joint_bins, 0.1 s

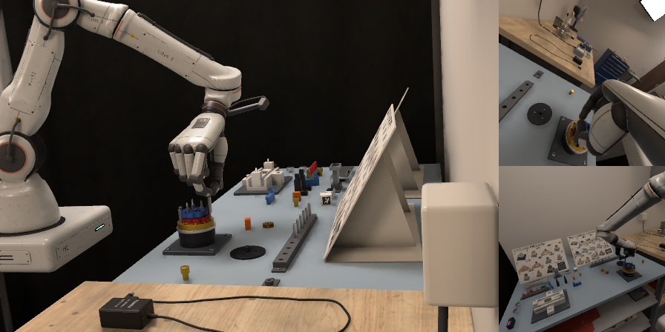R joints -22 18 108 -66 100 108, 515 28 117, -1 -12 -99, -21 -97 12, 0, tips 24 54 155, 26 77 157, 9 64 89, -14 61 79, -31 59 72. Torso joints 506. Base. Camera 948 -1182 424, -26 95 -19, 96 25 -9

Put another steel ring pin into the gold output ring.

128 129 128 128 127 129 0 128 128 128 128 128 128 128 128 128 128 128 128 128 128 128 128 128 128 128
